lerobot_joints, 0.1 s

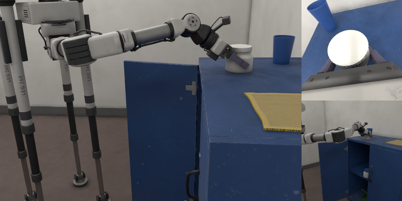R joints 17 96 -82 92 -109 48 31, 825 408 932, 49 65 -57, 80 -60 1, 86. Torso joints 487. Camera 1431 -448 1171, -75 57 -35, 61 79 -3
{"j1.pos": 17.4, "j2.pos": 95.7, "j3.pos": -81.9, "j4.pos": 92.1, "j5.pos": -109.2, "j6.pos": 47.9, "j7.pos": 30.7, "grip.pos": 78, "t1.pos": 486.7}

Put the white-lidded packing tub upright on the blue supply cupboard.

{"j1.pos": 17.4, "j2.pos": 95.7, "j3.pos": -81.9, "j4.pos": 92.1, "j5.pos": -109.1, "j6.pos": 48.0, "j7.pos": 30.6, "grip.pos": 97, "t1.pos": 486.7}
